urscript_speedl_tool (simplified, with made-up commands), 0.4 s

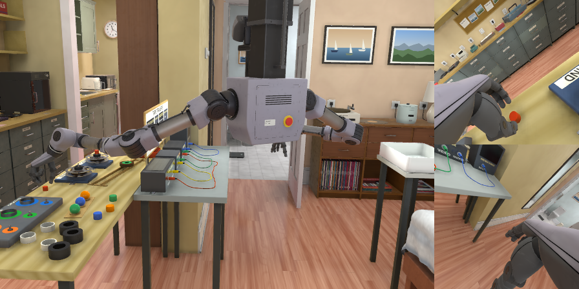R 368 503 2075, 0 100 0, -45 0 89, 96, tips 15 -12 123, 26 105 124, 5 106 125, -16 106 122, -40 102 103. L -731 511 1521, 1 100 0, 100 -1 -5, 36, tips 15 -22 124, 23 -72 125, 5 -72 125, -11 -40 66, -27 -37 60. Base. Camera 555, 0 22 98, 100 -2 0

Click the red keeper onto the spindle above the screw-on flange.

right: speedl(in_tool([0.000, 0.000, 0.000, 0.00, 0.00, 0.00]), a=5)
right: rq_move(0)
right: set_thumb([0.000, 0.000, 0.000])
right: set_index([0.000, 0.000, 0.000])
right: set_middle([0.000, 0.000, 0.000])
right: set_ring([0.000, 0.000, 0.000])
right: set_little([0.000, 0.000, 0.000])
left: speedl(in_tool([-0.004, -0.003, 0.008, 0.00, 0.00, 0.00]), a=5)
left: rq_move(160)
left: set_thumb([0.000, 0.000, 0.000])
left: set_index([0.000, 0.000, 0.000])
left: set_middle([0.000, 0.000, 0.000])
left: set_ring([0.000, 0.000, 0.000])
left: set_little([0.000, 0.000, 0.000])
set_base([0.000, 0.000, 0.000])
